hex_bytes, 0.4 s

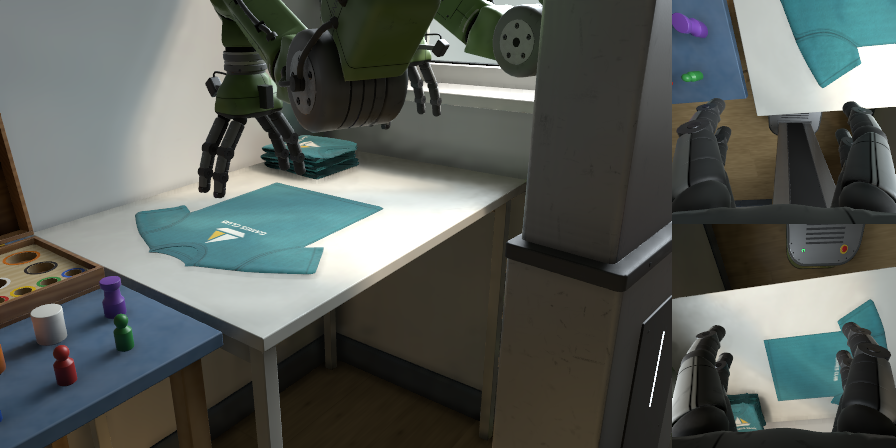R 121 221 1134, 0 100 0, -71 0 -71, 126, tips 18 -74 147, 18 74 147, -18 74 147, -18 -74 147. L -128 254 875, 0 100 0, 71 0 71, 126, tips 18 74 147, 18 -74 147, -18 -74 147, -18 74 147. Base. Camera 455, -1 36 93, 100 3 0

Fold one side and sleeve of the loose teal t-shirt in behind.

7EF7F180A7F780380000080080080080080080080080080080080080081180F8058097FD8000008008008008008008008008008008008008008D54C191A
